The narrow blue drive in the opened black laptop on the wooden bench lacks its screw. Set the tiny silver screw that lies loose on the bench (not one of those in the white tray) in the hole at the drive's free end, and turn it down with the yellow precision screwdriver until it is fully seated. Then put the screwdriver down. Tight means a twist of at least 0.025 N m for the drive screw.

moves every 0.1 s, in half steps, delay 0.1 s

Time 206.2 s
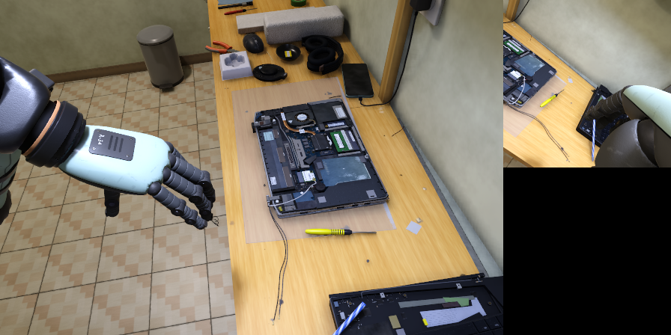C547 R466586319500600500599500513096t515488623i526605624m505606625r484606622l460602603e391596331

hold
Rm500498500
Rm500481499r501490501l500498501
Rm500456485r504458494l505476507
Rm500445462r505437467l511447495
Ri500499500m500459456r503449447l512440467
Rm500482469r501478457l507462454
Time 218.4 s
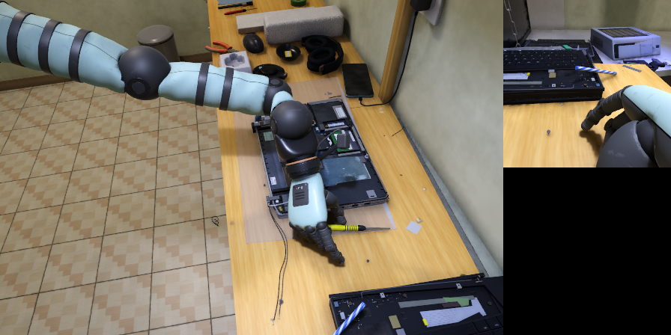C547 R531648341549585483468499405048t513503624i524589626m505544575r489540566l473537560e444588397

R498500484t500502501
R498500484
R499500490t501502501
hold
Rt501501500
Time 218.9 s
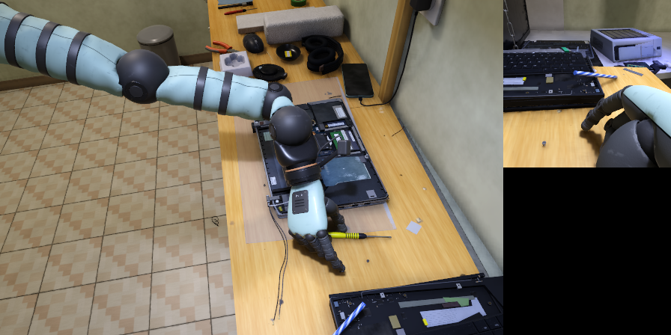C547 R531648337549585483468499405047t514504625i524589626m505544575r489540566l473537560e444588395

hold
Rt501501499i500500499
R499500504502500500500t501504494i500496494
R501498506504500501500t501507490i500493490
R501498508504500501500t501508486i500491487
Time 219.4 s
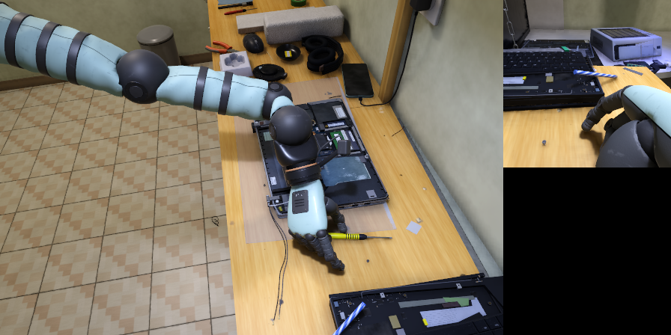C547 R531648338549586484468501405040t515509619i524584620m505544575r489540566l473537560e444588395

R503496510504500499500t500509489i499491489
R501498510504500499500t500510494i499490494
R501498508504500501500t500510498i499490498
R501498508504500501500i499490499
R501496508504500501500i500495500
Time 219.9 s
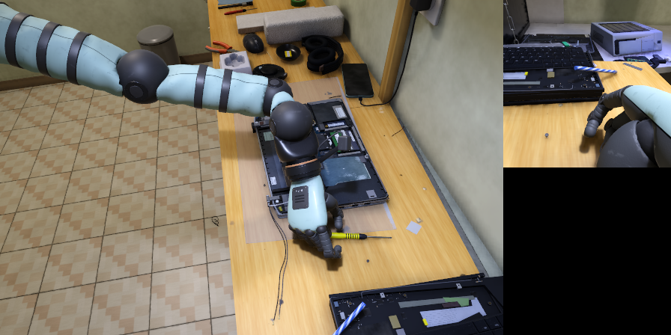C547 R531647341549586488468504405018t516523609i523568610m505544575r489540566l473537560e444589396

R499498510504500501500i500496500
R503496510504500499500
R503498508504500499500t500501500
R501498508504500501500t500503500
R501498508504500501500t500500499i500499499m500500499l500500499
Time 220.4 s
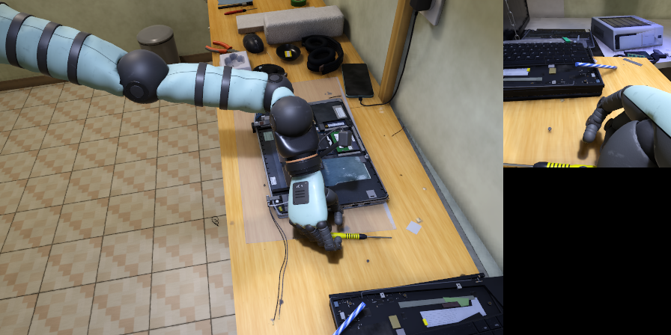C547 R531646343549586491468508406013t516526609i522565610m505544575r489540566l473537560e444589397

R501498508504500499500t500504498i500495498m500500498r500500498l500500498
R499498506t500502500i500501500m500500499r500500499l500500499
Rt500502500i500498500
Ri500503501m500500501r500500501l500500501
hold
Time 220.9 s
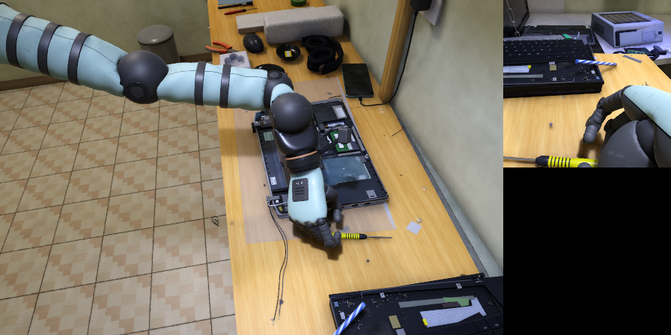C547 R531646345550586492468510406009t516529608i522563609m505544574r489540565l473537559e444589397

hold
hold
hold
hold
hold
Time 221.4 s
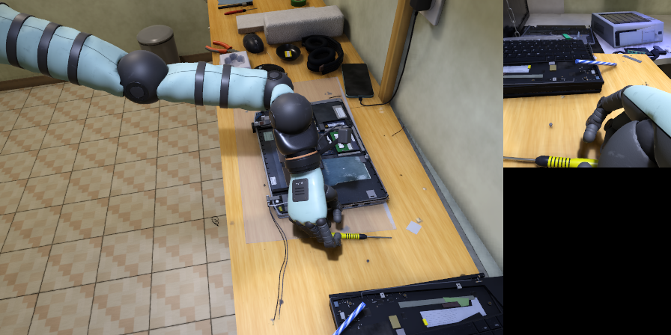C547 R531646345550586492468510406010t516529608i523565609m505544574r489540566l473538560e444589397

hold
hold
hold
hold
R500506500500502500500
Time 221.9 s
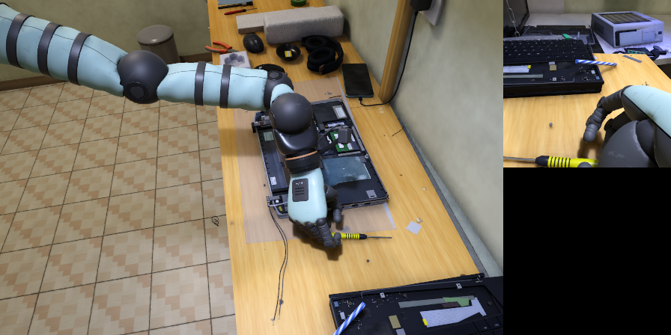C547 R531646345550586492468510406010t516529608i523565609m505544574r489540566l473538560e444589397

R498512500500504500500
R500520500
R500524500
R500524500
R500522500
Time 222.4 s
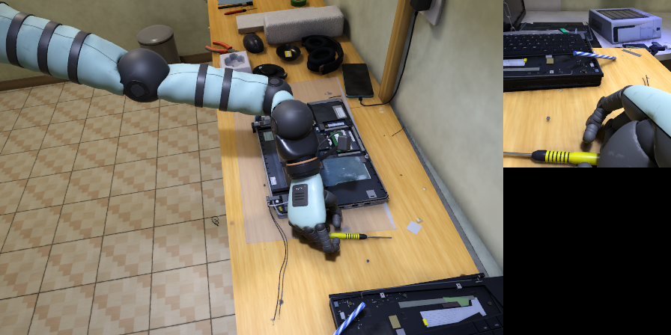C547 R531651345550586491467510406010t516529608i523565609m505544574r489540566l473538560e444589397

R500512500
hold
hold
Rm500500502
Rt500502500i500499500
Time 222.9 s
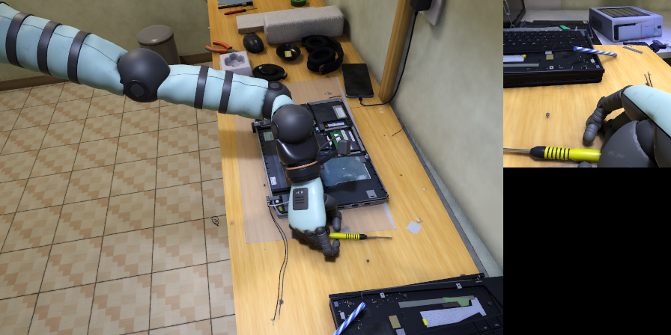C547 R531652344550586491467510406010t516529608i523565609m505543573r489540566l473538560e444588397

R498504502t500505500i500495500
hold
R500504502i499495500m500500501
Ri499495500
Rt499501500
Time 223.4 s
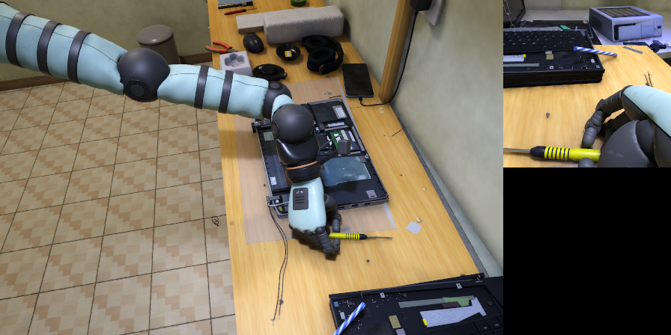C547 R531652344550586491467510406002t516533608i522558609m505543573r489540566l473538560e444588397

Rt499502500i499495500
Rt500503500i500495500
R498502502t500499500i500499499
R498496502t501502499i500498498m500500499r500500498l500500498
R498490502t501503498i500497497m500500497r500500497
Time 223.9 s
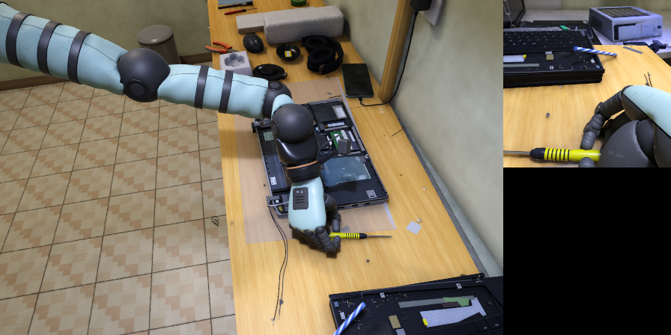C547 R531652345550586491467510406001t516534608i522555609m505543574r489540566l473538559e444588397

R500482502t500504499i500498499l500500497
R500480500t500503499m500500497r500500497
R502480500m500500497l500500498
R500482500r500501498l500501498
R500488500
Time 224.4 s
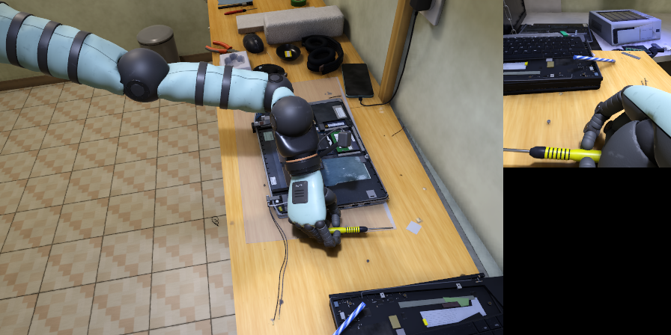C547 R531647345550586492467510406000t515534608i522555609m505543569r489540561l473538555e444588397

hold
hold
hold
hold
R519492483500484502500
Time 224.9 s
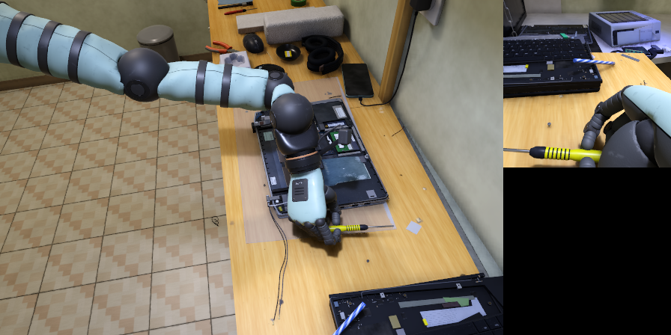C547 R531646345550586492467510406000t515534608i522555609m505543568r489541561l473538555e444588397

R537486465500470502500
R543486458500464502500
R538488463498464502500
R533492466496464501500t501503499i500497499
R529494468496462501500m500501499r500500499
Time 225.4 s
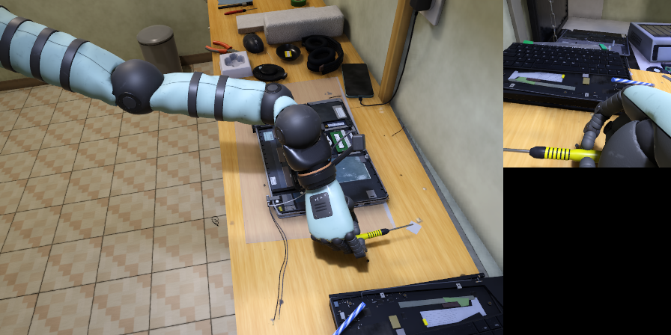C547 R541643336548588505497508400000t515534608i522555609m505543568r489541561l473538555e442590387

R525498469496462501500t501504499i500496499m500501498r500501498l500501499
R520498473496464499500t501505498i500496498l500501498
R516496474494464499500m500500498r500501498
R510498475492464501500
R505498479492464501500l500500499
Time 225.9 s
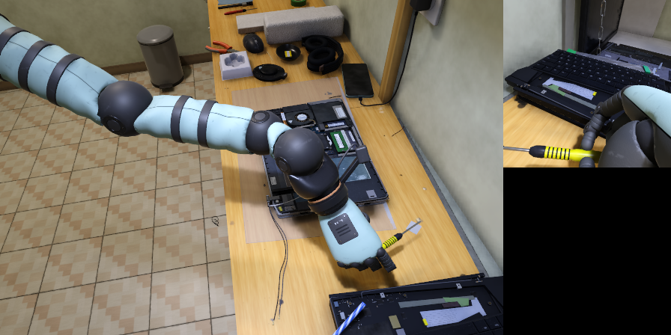C547 R546642329543589516531502405000t515535608i522555610m505544566r488542558l472539553e438594377

R501496480492464499500
R497498481492464499500
R492498483490466501500
R488496484490466501500
R484498486490466501500m500500499
